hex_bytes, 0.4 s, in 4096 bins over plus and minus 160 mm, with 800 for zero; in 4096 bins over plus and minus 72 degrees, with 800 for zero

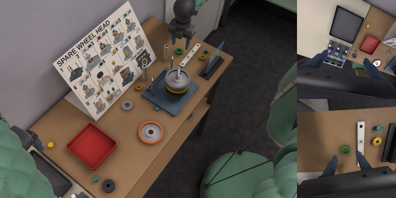R 138 984 925, 1 100 0, 89 -1 -46, 56. L -331 717 251, 0 100 0, 47 0 88, 110. Camera 1903, -1 84 54, 100 1 0

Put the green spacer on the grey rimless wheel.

81C7ED8B08057F881B76A8057FF804800800801000
